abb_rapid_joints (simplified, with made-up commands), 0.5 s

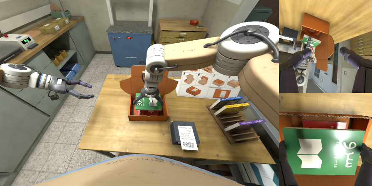R joints 99 -3 -111 81 -68 10 85, 391 -46 979, 2 3 -100, 1 100 3, 126, tips 0 -85 140, 0 78 144. L joints 102 74 -110 114 -35 22 -12, 400 251 1091, 26 -72 -64, 89 44 -13, 62, tips 0 39 146, 0 -39 147. Torso joints 603. Base. Head 0 52. Camera 93 3 1465, 62 0 -79, 0 -100 0
T_ROB_R: MoveAbsJ [98.5,-3.4,-111.4,80.6,-67.7,10.4,85.4], v10, fine, tool0;
T_ROB_R: g_MoveTo 126.1;
T_ROB_R: Set_thumb [0.0,-84.8,139.6];
T_ROB_R: Set_index [0.0,78.3,143.7];
T_ROB_L: MoveAbsJ [101.6,74.0,-110.0,113.9,-34.9,22.4,-11.7], v10, fine, tool0;
T_ROB_L: g_MoveTo 61.6;
T_ROB_L: Set_thumb [0.0,39.4,146.4];
T_ROB_L: Set_index [0.0,-38.8,146.7];
Set_torso [602.6];
Set_base [0.0,0.0,0.0];
Set_head [0.1,51.7];

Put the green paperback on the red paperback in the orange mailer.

T_ROB_R: MoveAbsJ [89.1,-7.2,-117.2,68.1,-63.0,10.7,77.9], v150, fine, tool0;
T_ROB_R: Set_thumb [0.0,-64.4,147.8];
T_ROB_R: Set_index [0.0,40.5,152.0];
T_ROB_L: g_MoveTo 62.0;
T_ROB_L: Set_thumb [0.0,39.6,146.4];
